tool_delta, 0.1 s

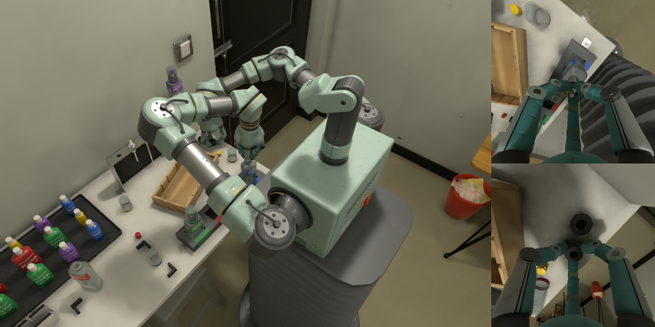R -149 1042 990, 0 100 0, 61 0 79, 22, tips 0 -18 146, 18 10 146, -16 9 146. L -6 911 790, -3 100 -1, 92 3 38, 8, tips 0 11 146, 12 -7 146, -9 -5 146. Base. Camera 1958, -1 77 64, 100 2 0

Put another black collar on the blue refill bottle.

R500500499500500500485t500512495i486491492m516491492 L500500482500500500501t500502500i502499500m498499500 B500500500
